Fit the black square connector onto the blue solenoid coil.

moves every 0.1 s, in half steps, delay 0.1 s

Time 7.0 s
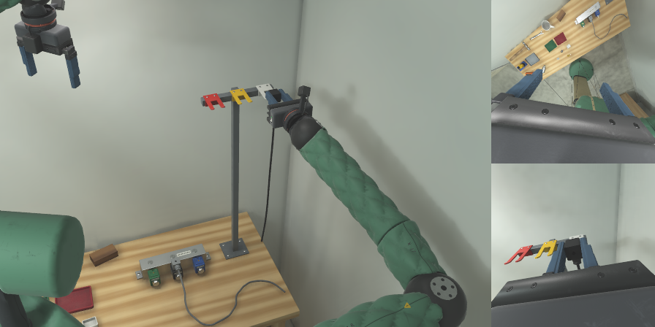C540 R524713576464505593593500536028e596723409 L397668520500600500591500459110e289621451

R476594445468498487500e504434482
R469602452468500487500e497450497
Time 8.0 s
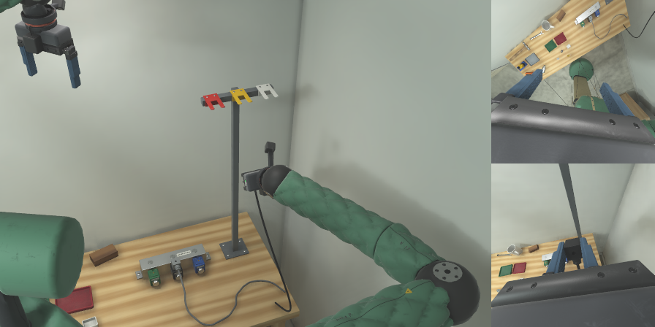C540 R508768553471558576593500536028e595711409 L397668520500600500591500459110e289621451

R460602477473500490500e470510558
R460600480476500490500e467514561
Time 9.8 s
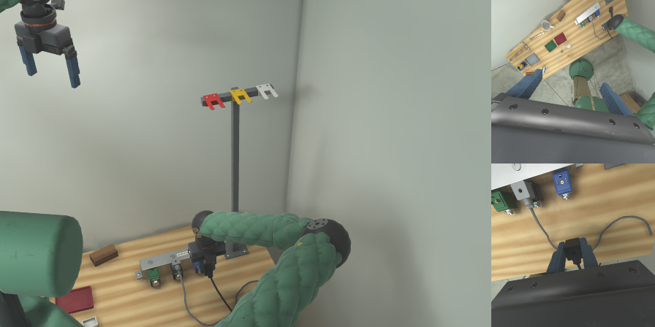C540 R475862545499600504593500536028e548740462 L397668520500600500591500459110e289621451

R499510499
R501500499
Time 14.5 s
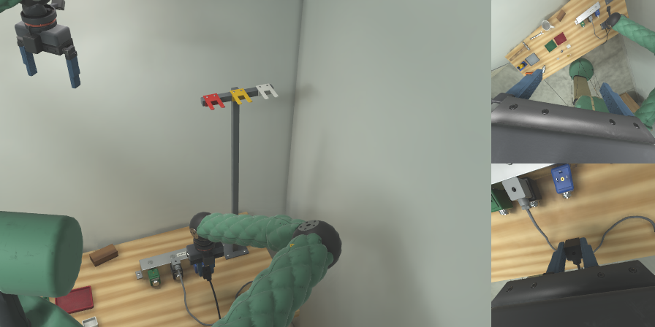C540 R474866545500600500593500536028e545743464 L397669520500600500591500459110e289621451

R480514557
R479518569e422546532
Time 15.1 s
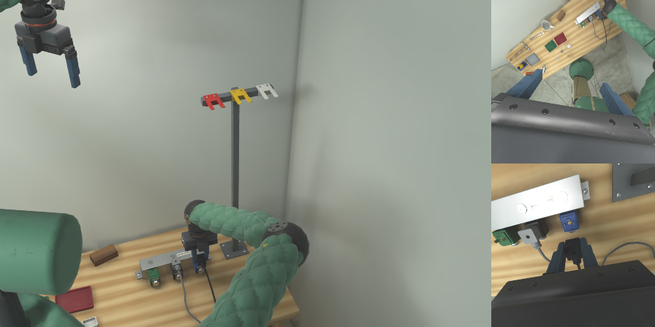C540 R468872565500600499594500535028e526753472 L396669520500600500591500459110e289620451

R493508524
R494506514
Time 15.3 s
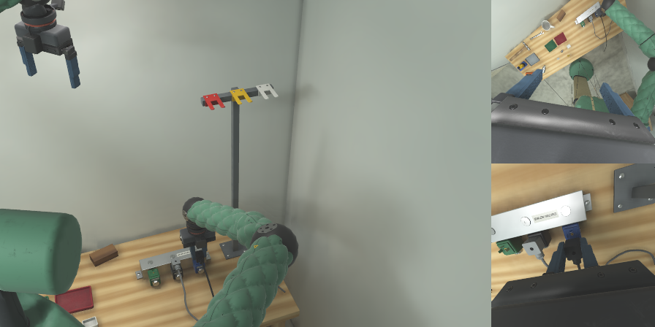C540 R466874570500600498594500535028e521756473 L396669520500600500591500459110e289620451

R499502507
hold
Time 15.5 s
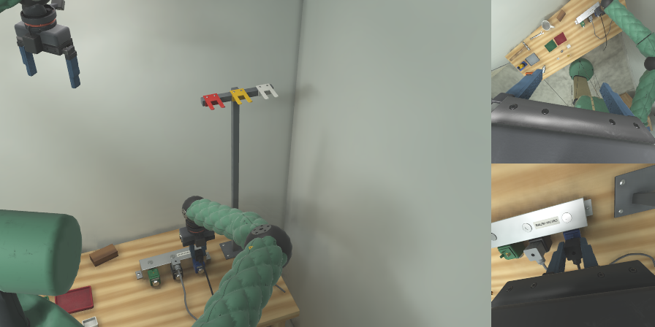C540 R465875572500600498594500535028e518758474 L397668520500600500591500459110e290620451

hold
R500496497
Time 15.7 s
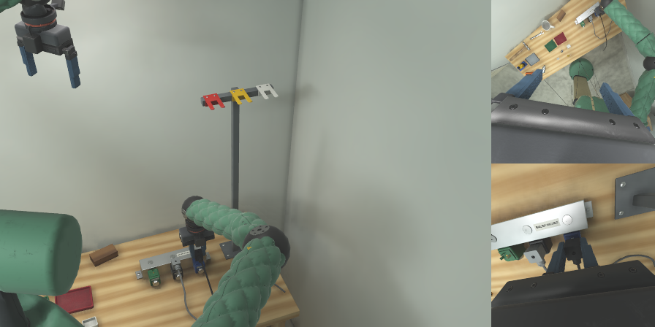C540 R465875572500600498594500535028e518758474 L397669520500600500591500459110e290620451

hold
hold
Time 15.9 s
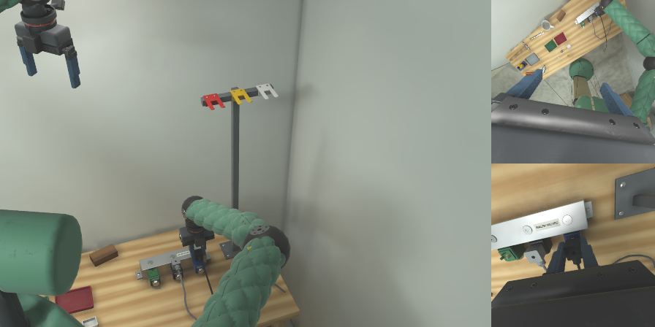C540 R465875572500600498594500535028e518758474 L397669520500600500591500459110e289620451

hold
hold
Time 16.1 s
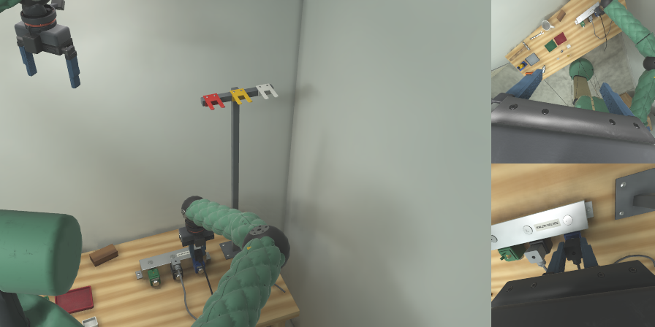C540 R465875572500600498594500535028e517758474 L397669520500600500591500459110e289620451

hold
R501498496
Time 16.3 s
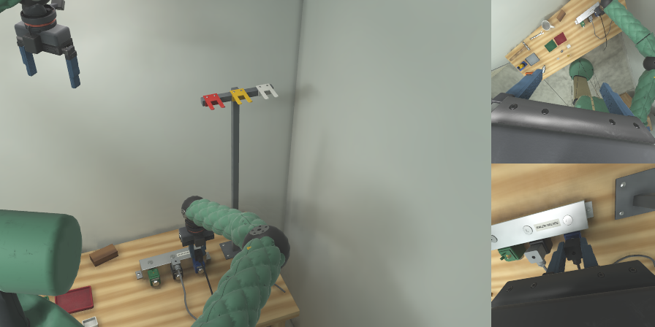C540 R465875572500600498594500535028e517758474 L397669520500600500591500459110e289620451

R501500496503498500500
R501502496
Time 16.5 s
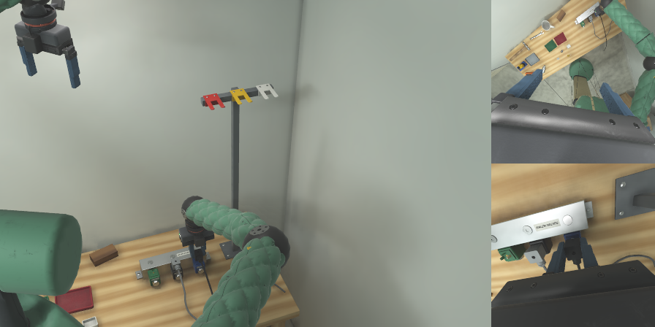C540 R465875572500600498594500535028e517758474 L397669520500600500591500459110e290620451

R501502496
R500506497
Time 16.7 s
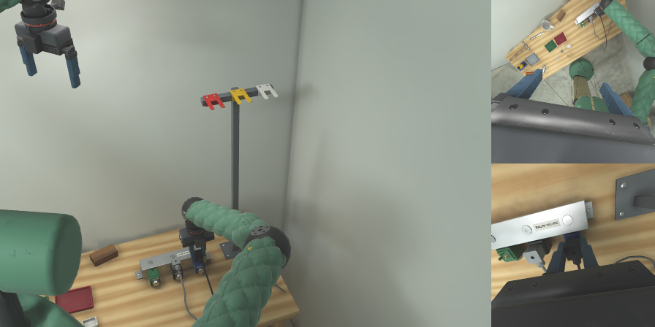C540 R465876572500600500593500536028e518758474 L397669520500600500591500459110e290620451

R500506497
R501504499
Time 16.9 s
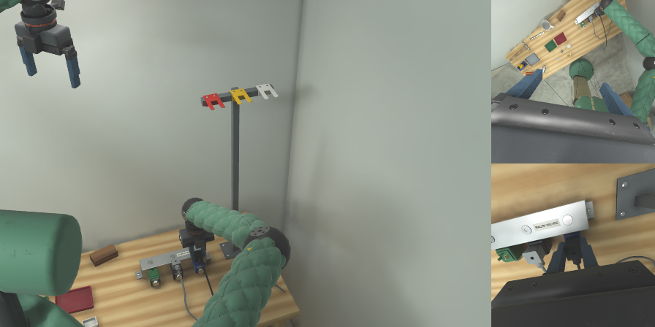C540 R465877572500600499593500536028e518759474 L397668520500600500591500459110e290620451

hold
hold
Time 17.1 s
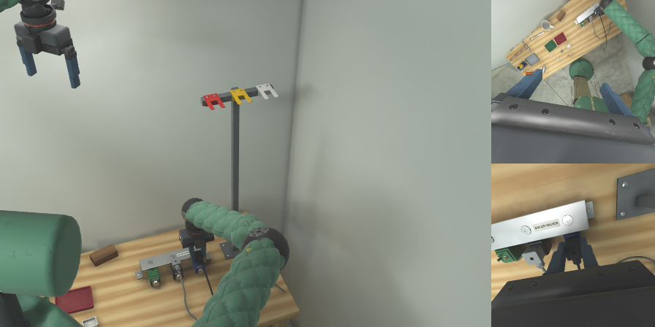C540 R465877572500600499593500536028e517759474 L397668520500600500591500459110e290620451

hold
R503508497
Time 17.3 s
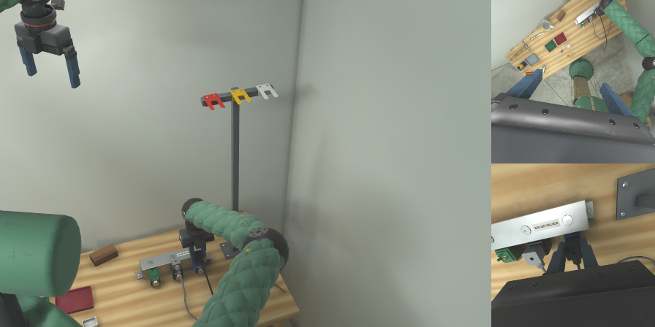C540 R465877572500600499593500536028e517760474 L397669520500600500591500459110e290620451

R503514497
R503516497
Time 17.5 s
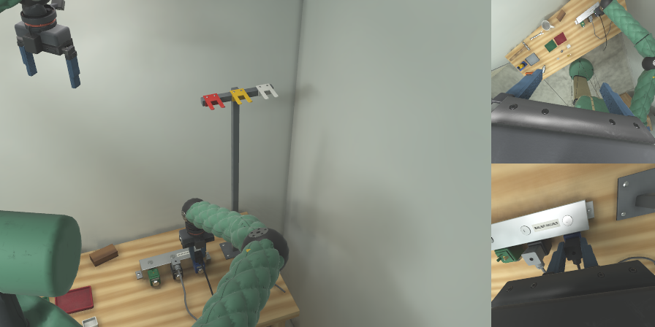C540 R465877572500600499593500536028e517760474 L397669520500600500591500459110e290620451

R503518497
R503522497
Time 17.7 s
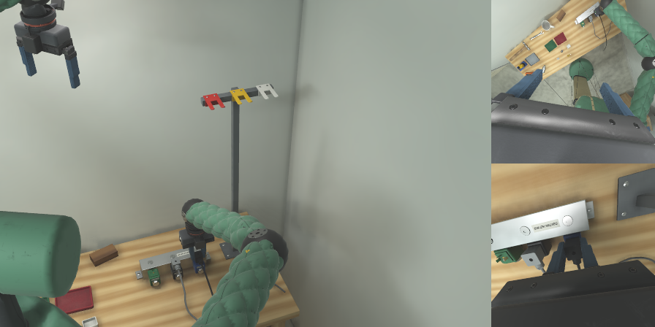C540 R465878572500600499593500536028e517760474 L397668519500600500591500459110e290620451

R503524497
R503524497
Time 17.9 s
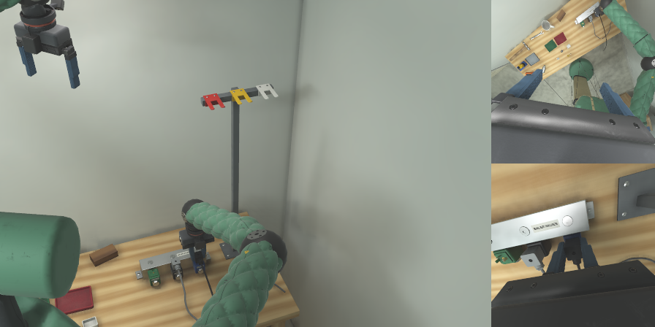C540 R465878572500600499593500536028e516761474 L397668519500600500591500459110e290620451

hold
R503510497
R503502497
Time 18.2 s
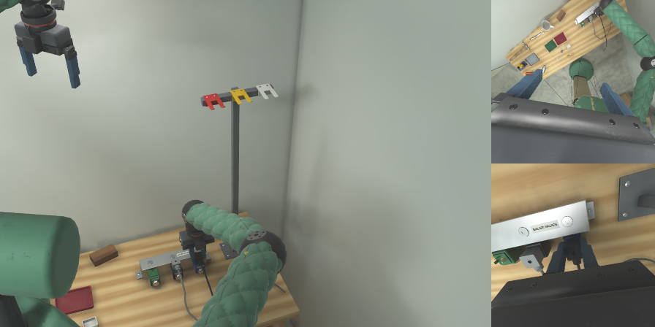C540 R465879572500600499593500536028e516762474 L397669520500600500591500459110e290620452

R503496497
R503490497
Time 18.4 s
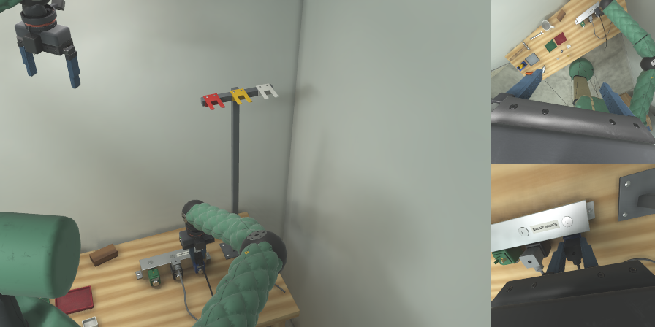C540 R465879572500600499593500536028e516762474 L397669520500600500591500459110e290620452

R503488497
hold
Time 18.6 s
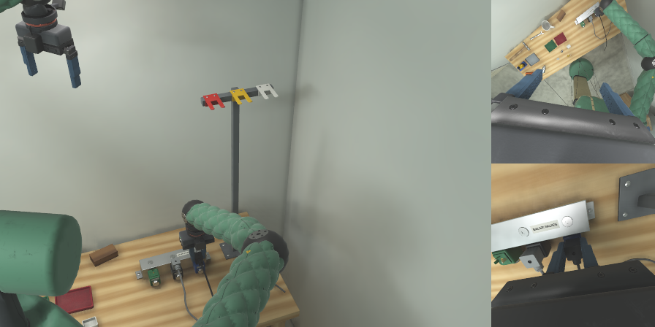C540 R465879572500600499593500536028e517761474 L397669521500600500591500459110e290621451

hold
hold
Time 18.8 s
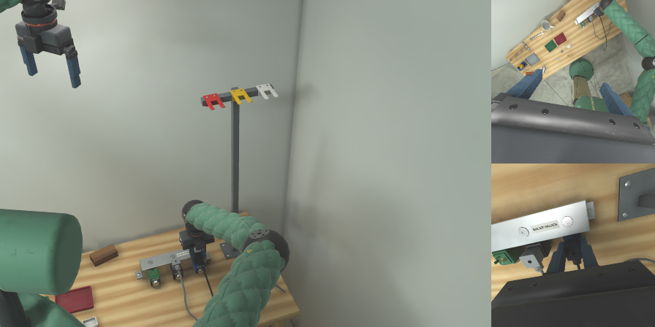C540 R465879572500600499593500536028e517761474 L397669520500600500591500459110e290621451

R503488497500500500522
hold
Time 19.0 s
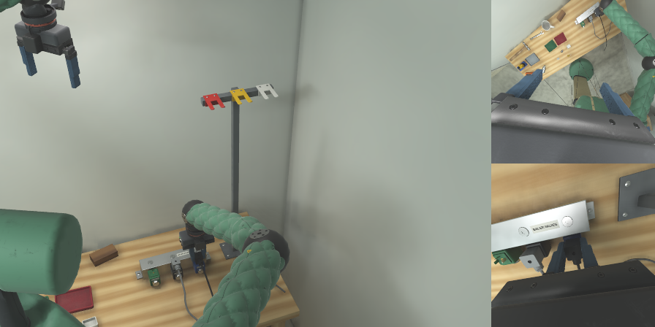C540 R465879572500600499593500536028e517761473 L397669520500600500591500459110e289620451

hold
hold
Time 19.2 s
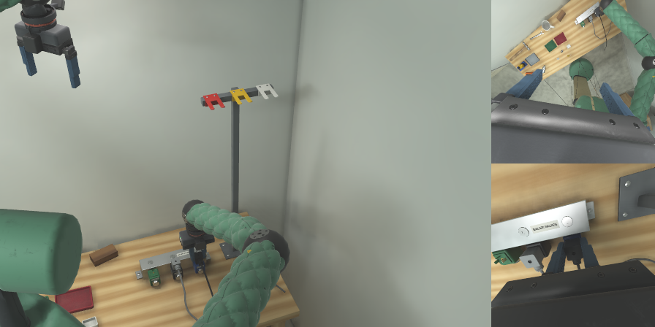C540 R465878572500600499593500536040e518761473 L397668520500600500591500459110e289620451

R499496496
R499484496e482500507
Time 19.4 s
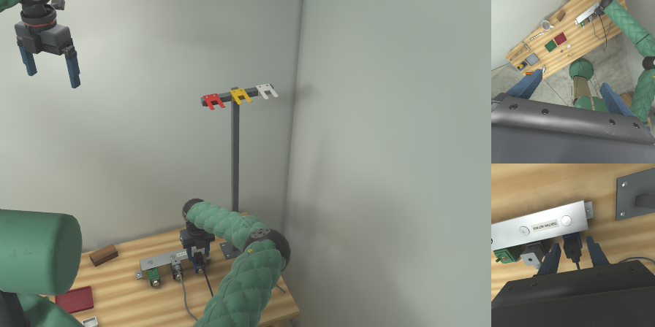C540 R466877572500600499593500536050e518760473 L397668520500600500591500459110e290620451

R500464497
R503444494
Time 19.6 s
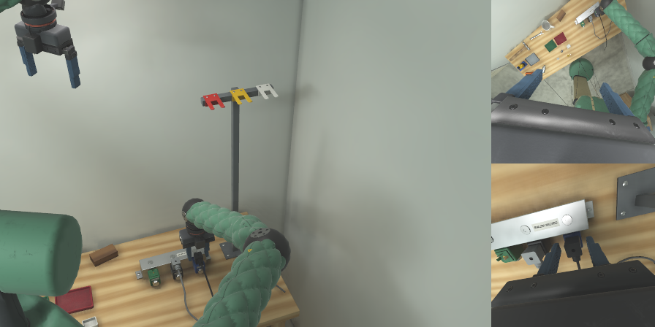C540 R465876572500600499593500536050e518759474 L397668520500600500591500459110e290620451

R503430489
R506430480e521464499
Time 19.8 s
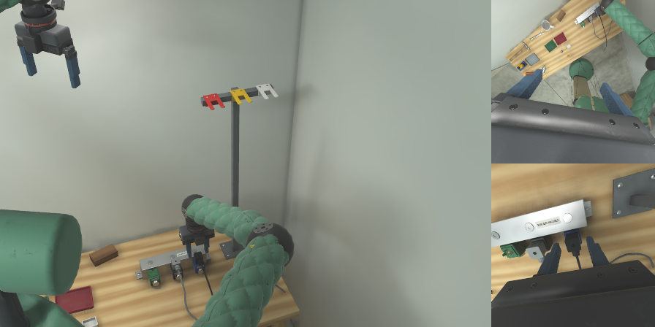C540 R465871572500600499593500536050e521755474 L397669520500600500591500459110e290621451

R510434476e523462497
R510444476e517474500
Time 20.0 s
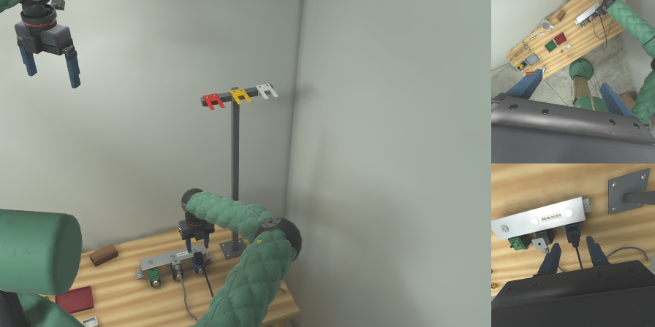C540 R466863570500600500593500536050e525749473 L397669520500600500591500459110e289620451

R509454477e514482497
R506462483
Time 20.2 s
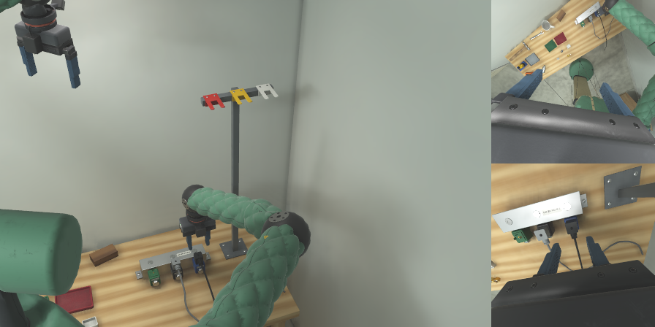C540 R467857568500600500593500536050e529744473 L397668520500600500591500459110e289620451

R506472486
R501486490
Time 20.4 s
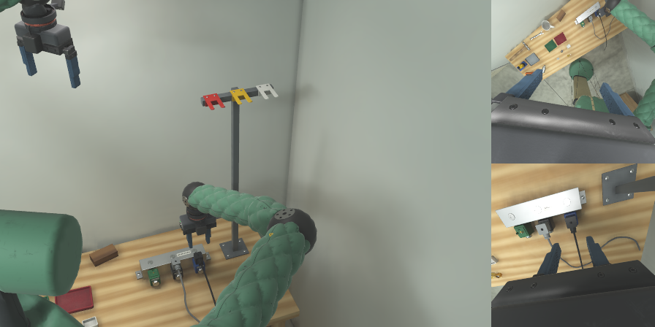C540 R468853566500600500593500536050e532741472 L397668520500600500591500459110e289620451

R503492494
R501496496
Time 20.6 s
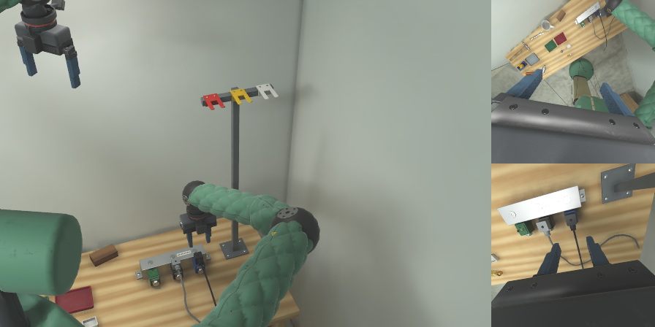C540 R468852565500600499593500536050e533740471 L397669520500600500591500459110e289620451

hold
hold
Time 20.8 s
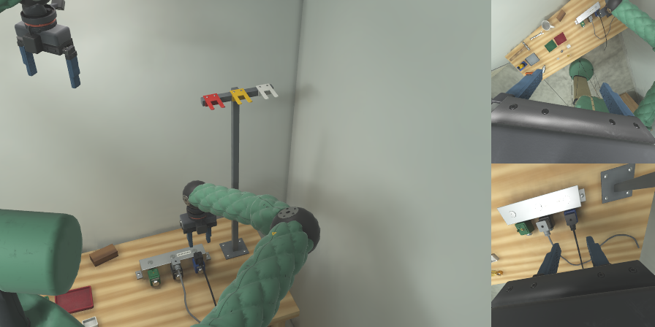C540 R468852565500600499593500536050e533740471 L397669520500600500591500459110e289620451

hold
hold
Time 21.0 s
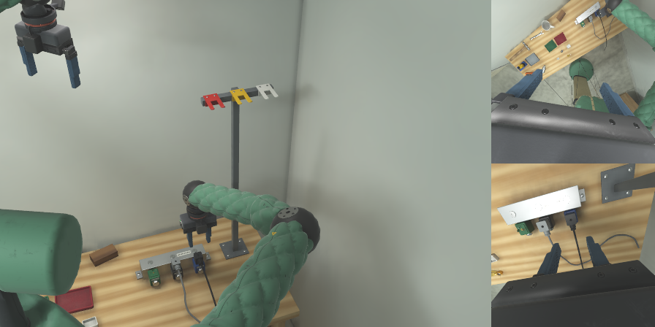C540 R468852565500600499593500536050e533740471 L397669520500600500591500459110e289620451

hold
hold
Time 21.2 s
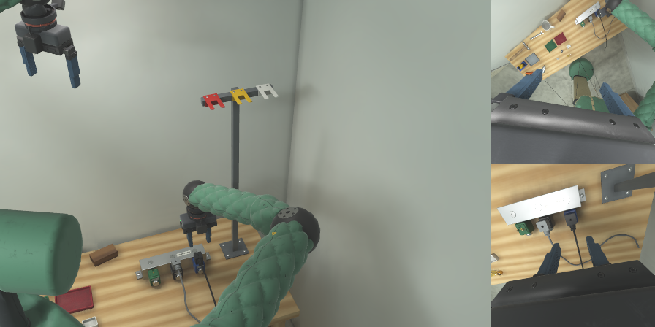C540 R468852565500600499593500536050e533740471 L397669520500600500591500459110e289620451

hold
hold
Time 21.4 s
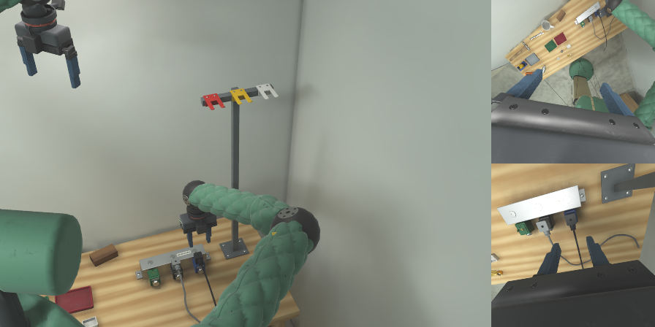C540 R468852565500600499593500536050e533740471 L397669520500600500591500459110e289620451

done
